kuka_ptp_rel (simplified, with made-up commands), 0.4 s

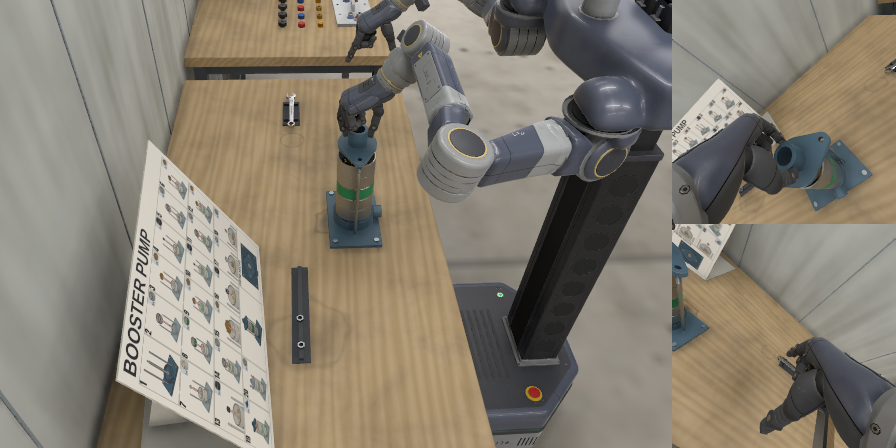R joints 88 82 -61 121 82 -85 25, 398 -320 253, 0 0 -100, 100 9 0, 72, tips 15 -12 123, 15 105 124, 6 43 74, -10 40 66, -21 39 60. L joints 19 102 -79 104 68 -91 79, 461 -1 256, -1 0 -100, -100 10 1, 21, tips 16 -22 124, 17 -71 126, 7 -45 63, -10 -43 56, -22 -42 51. Torso joints 550. Base. Camera 588 984 959, -6 -71 -70, -100 7 2

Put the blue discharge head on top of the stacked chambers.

L: PTP_REL {A1 0.45, A2 -0.82, A3 -0.87, A4 0.87, A5 -1.25, A6 0.73, A7 -0.05}
L: GRIP(6.3)
